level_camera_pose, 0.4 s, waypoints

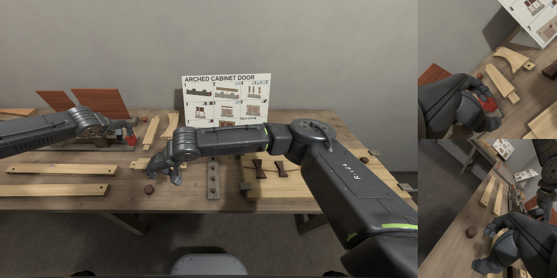R -152 459 242, 0 100 0, -98 0 17, 49, tips 13 9 105, 20 70 105, 6 71 106, -8 34 56, -18 33 50. L -334 459 415, 0 100 0, -3 0 -100, 37, tips 13 -14 105, 20 -64 106, 5 -64 105, -8 -34 55, -18 -33 50. Base. Head 0 48. Camera 584, 0 74 67, 100 0 0
R462615310500600500402500517049t500500500i500500500m500500500r500500500l500500500 L416615354500600500497500400037t500500500i500500500m500500500r500500500l500500500 B500500500 E500500

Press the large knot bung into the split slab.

R462615311500600500402500517049l501500499 L417615354500600500497500400037m500501500r500500499 B500571499 E500499
